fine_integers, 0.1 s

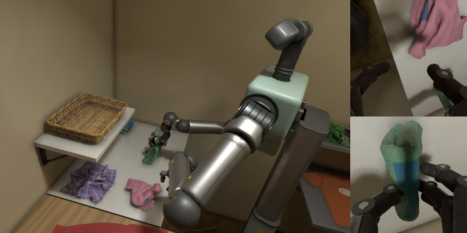R 571 -20 923, 31 -3 -95, 91 29 29, 4, tips 0 -10 145, 23 24 147, 0 12 148, -23 24 147. L 332 222 954, 35 -11 -93, 94 7 34, 51, tips 0 35 145, 23 -102 129, 0 -33 147, -23 -102 129. Base. Camera 1 925 1833, 38 -76 -53, -85 -52 13
57108,-2000,92286,17040,22981,2362,356,0,-963,14493,2303,2403,14652,0,1163,14758,-2303,2445,14679,33242,22188,95404,19278,20216,2329,5052,0,3520,14509,2303,-10217,12945,0,-3301,14668,-2303,-10237,12937,0,0,0

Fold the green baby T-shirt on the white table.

55247,-2610,90937,16911,22919,2551,0,0,-602,14354,2303,2435,14660,0,365,14476,-2303,2436,14678,33249,22229,95392,19275,20218,2333,5082,0,3483,14505,2303,-10247,12919,0,-3376,14640,-2303,-10250,12925,-1,0,1
